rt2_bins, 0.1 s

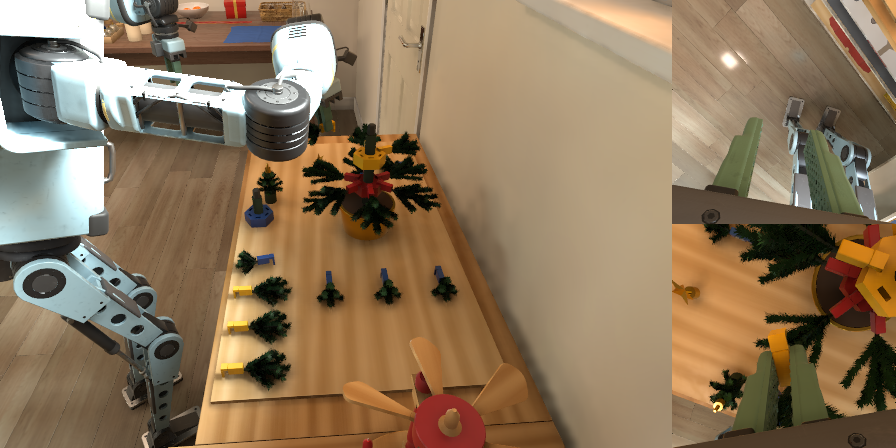R 527 -258 259, 21 1 -98, 0 -100 -1, 11. L 377 266 244, -1 0 -100, 3 -100 0, 34. Base. Camera -39 -1032 700, 49 63 -61, 79 -61 0

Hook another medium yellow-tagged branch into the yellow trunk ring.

0 131 117 129 128 128 90 255 128 128 128 128 128 128 177 128 128 128
